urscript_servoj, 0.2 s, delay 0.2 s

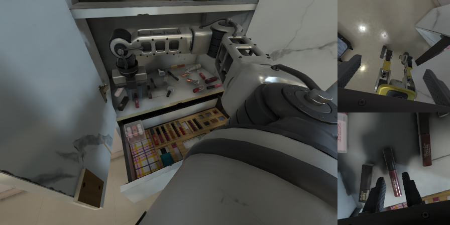R joints 99 58 -98 106 -95 88 -98, 461 -282 1009, 14 -9 -99, -55 -83 0, 30. L joints 139 36 -101 89 -50 107 -119, 385 165 1270, 0 -2 -100, 9 -100 2, 110. Torso joints 438. Base. Head -50 45. Camera 92 -62 1313, 45 -54 -71, -77 -64 0
servoj([1.7357, 1.0080, -1.7026, 1.8513, -1.6530, 1.5273, -1.7152]) # right
rq_move(186) # right
servoj([2.4188, 0.6329, -1.7715, 1.5579, -0.8748, 1.8715, -2.0847]) # left
rq_move(0) # left
set_torso([0.438])
set_base([0.000, 0.000, 0.0000])
set_head([-0.8740, 0.7849])

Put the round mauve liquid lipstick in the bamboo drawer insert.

servoj([1.7157, 1.0078, -1.7100, 1.8568, -1.6748, 1.5065, -1.7057]) # right
servoj([2.4181, 0.6323, -1.7715, 1.5569, -0.8746, 1.8716, -2.0849]) # left
set_base([0.000, 0.000, 0.0001])
set_head([-0.8720, 0.7846])
